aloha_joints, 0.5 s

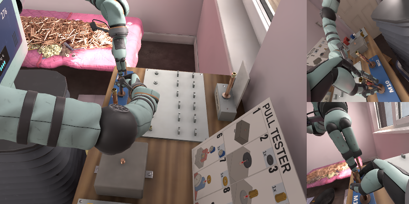R joints 78 18 -102 74 -4 34 124, 338 163 70, -76 46 -46, 52 86 0, 1, tips 12 29 104, 13 50 105, 5 36 62. L joints 34 67 -39 131 -119 70 142, 346 158 125, 0 0 -100, -20 98 0, 12, tips 13 -22 105, 13 -57 105, 6 -36 62. Torso joints 262. Base. Camera 387 -512 668, 9 68 -72, 100 -8 4
[0.598, 1.165, -0.677, 2.281, -2.074, 1.214, 2.474, 0.14, 0.013, -0.022, 0.105, 0.013, -0.057, 0.105, 0.006, -0.036, 0.062, 1.363, 0.310, -1.780, 1.298, -0.072, 0.595, 2.172, 0.02, 0.012, 0.029, 0.104, 0.013, 0.050, 0.105, 0.005, 0.036, 0.062, 0.262, 0.000, 0.000, 0.000]

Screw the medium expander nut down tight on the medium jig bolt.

[0.626, 1.161, -0.696, 2.258, -2.025, 1.231, 2.376, 0.00, 0.013, -0.031, 0.105, 0.013, -0.050, 0.105, 0.006, -0.036, 0.062, 1.363, 0.310, -1.780, 1.298, -0.072, 0.595, 2.172, 0.01, 0.012, 0.029, 0.104, 0.013, 0.049, 0.105, 0.005, 0.036, 0.063, 0.262, 0.000, 0.000, 0.000]
